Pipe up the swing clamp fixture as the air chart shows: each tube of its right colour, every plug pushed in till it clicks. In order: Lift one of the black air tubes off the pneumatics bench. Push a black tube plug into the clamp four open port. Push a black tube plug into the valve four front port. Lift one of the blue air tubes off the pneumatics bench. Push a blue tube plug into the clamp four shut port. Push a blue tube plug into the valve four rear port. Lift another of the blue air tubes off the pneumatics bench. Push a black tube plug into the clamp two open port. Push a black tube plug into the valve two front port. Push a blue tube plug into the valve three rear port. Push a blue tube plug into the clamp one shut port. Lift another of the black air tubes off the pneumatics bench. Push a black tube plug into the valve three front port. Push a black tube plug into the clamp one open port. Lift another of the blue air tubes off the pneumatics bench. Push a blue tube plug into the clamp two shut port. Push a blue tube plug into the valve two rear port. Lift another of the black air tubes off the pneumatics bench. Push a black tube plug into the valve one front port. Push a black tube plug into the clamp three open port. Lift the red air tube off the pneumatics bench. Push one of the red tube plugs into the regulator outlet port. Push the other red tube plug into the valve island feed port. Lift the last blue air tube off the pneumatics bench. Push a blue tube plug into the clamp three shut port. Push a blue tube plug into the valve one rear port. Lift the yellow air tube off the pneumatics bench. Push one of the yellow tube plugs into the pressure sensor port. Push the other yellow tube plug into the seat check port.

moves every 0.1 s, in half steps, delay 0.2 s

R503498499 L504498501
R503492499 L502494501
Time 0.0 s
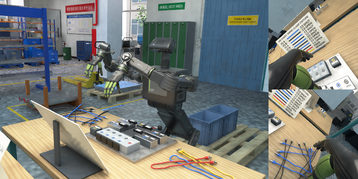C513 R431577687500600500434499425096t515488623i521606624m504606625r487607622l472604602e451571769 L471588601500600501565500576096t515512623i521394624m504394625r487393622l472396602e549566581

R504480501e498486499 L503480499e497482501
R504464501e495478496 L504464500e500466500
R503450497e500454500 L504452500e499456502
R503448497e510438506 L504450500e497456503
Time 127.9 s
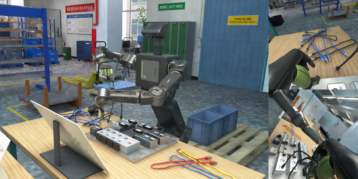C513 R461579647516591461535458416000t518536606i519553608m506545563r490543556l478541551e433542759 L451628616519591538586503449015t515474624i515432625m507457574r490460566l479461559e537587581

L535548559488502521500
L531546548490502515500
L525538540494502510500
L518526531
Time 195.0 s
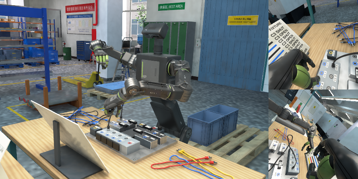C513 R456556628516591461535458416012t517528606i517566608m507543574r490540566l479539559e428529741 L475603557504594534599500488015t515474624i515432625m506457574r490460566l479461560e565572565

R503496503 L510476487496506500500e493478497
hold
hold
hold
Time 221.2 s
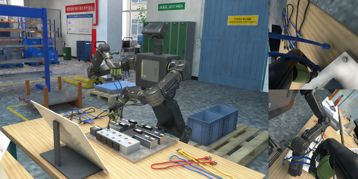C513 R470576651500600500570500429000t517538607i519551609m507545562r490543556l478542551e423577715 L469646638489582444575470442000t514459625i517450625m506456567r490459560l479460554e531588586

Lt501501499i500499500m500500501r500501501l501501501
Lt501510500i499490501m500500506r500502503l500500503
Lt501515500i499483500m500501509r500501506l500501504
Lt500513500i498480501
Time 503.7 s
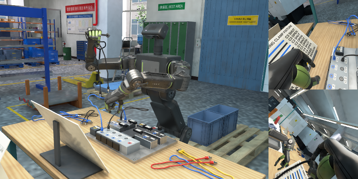C513 R446518616513570430527429435000t517534607i519550608m507545563r490543556l478542551e421560711 L477595543503595531600500490015t515474624i515432626m506457574r490460566l479461560e562560564

R501498481
R502498490
hold
hold
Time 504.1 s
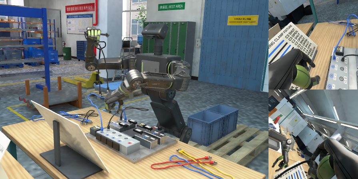C513 R446518612513570430527429435000t517534607i519550608m507545563r490543556l478542551e421559707 L477595543503595531600500490015t515474624i515432626m506457574r490460566l479461560e562560564

hold
hold
hold
hold
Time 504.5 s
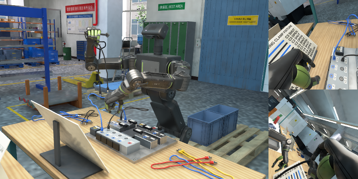C513 R446517612513570430527429435000t517534607i519550608m507545563r490543556l478542551e421559707 L477595543503595531600500490015t515474624i515432626m506457574r490460566l479461560e562560564

hold
hold
hold
hold
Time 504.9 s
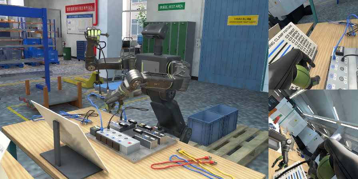C513 R446517612513570430527429435000t517534607i519550608m507545563r490543556l478542551e421559707 L477595543503595531600500490015t515474624i515432626m506457574r490460566l479461560e562560564

hold
hold
hold
hold
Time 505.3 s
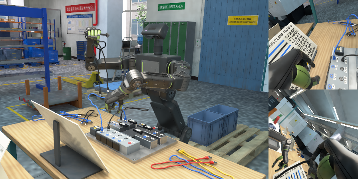C513 R446517612513570430527429435000t517534607i519550608m507545563r490543556l478542551e421559707 L477595543503595531600500490015t515474624i515432626m506457574r490460566l479461560e562560564

hold
hold
hold
hold
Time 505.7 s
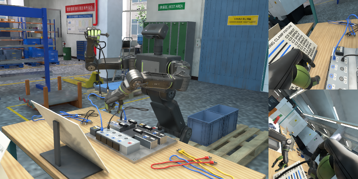C513 R446517612513570430527429435000t517534607i519550608m507545563r490543556l478542551e421559707 L477595543503595531600500490015t515474624i515432626m506457574r490460566l479461560e562560564

hold
hold
hold
hold
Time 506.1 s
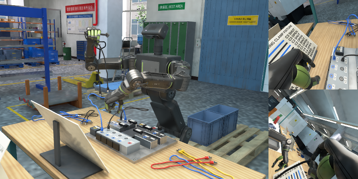C513 R446517612513570430527429435000t517534607i519550608m507545563r490543556l478542551e421559707 L477595543503595531600500490015t515474624i515432626m506457574r490460566l479461560e562560564

hold
hold
hold
hold
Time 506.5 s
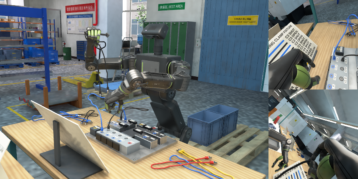C513 R446517612513570430527429435000t517534607i519550608m507545563r490543556l478542551e421559707 L477595543503595531600500490015t515474624i515432626m506457574r490460566l479461560e562560564

R498484506
R496470509
R496460509
R498460506
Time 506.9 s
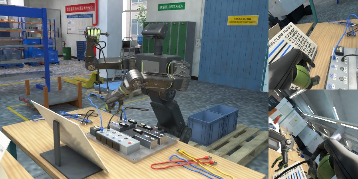C513 R445515613513570430526429435000t517534607i519550608m507545563r490543556l478542551e421557707 L477595543503595531600500490015t515474624i515432626m506457574r490460566l479461560e562560564

R501460503
R504460501
R504466501
R504474500
